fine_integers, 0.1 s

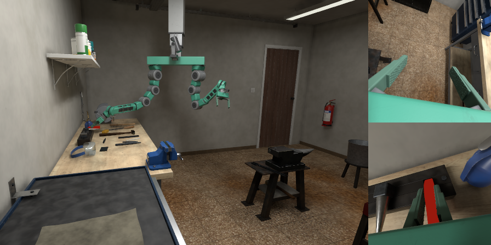R 467 -742 923, 30 -71 -63, -92 -39 0, 21. L 325 484 1141, 62 5 -78, 29 -94 17, 104. Base. Camera 2357 333 1372, -98 -10 -19, -11 99 1
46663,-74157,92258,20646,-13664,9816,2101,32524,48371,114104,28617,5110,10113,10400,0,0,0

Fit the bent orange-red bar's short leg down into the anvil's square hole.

46871,-74235,94356,20634,-13657,9834,0,32525,48361,114107,28616,5110,10112,10400,-4,-8,4
